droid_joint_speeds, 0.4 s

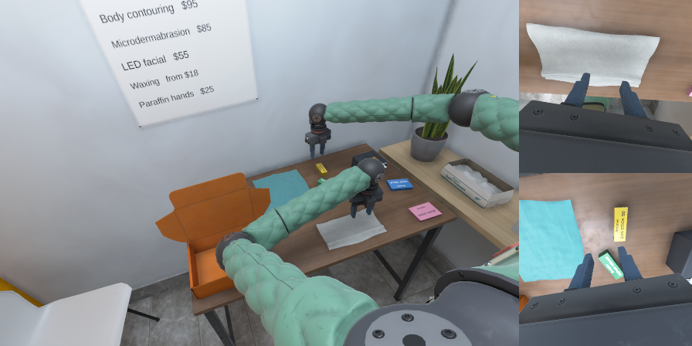R joints 76 33 -88 76 79 -81 41, 924 -196 142, 0 0 -100, 3 -100 0, 42. L joints 54 14 -81 108 55 -99 74, 563 -162 97, 0 0 -100, -24 -97 0, 51. Torso joints 810. Base. Camera 100 354 856, 74 -22 -64, -38 -92 -12

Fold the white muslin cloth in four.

[0.00, 0.00, 0.00, 0.00, 0.00, 0.00, 0.00, 0.62, -0.01, -0.11, -0.01, -0.10, -0.03, -0.01, 0.04, 0.54, 0.000, 0.000, 0.000, 0.000]
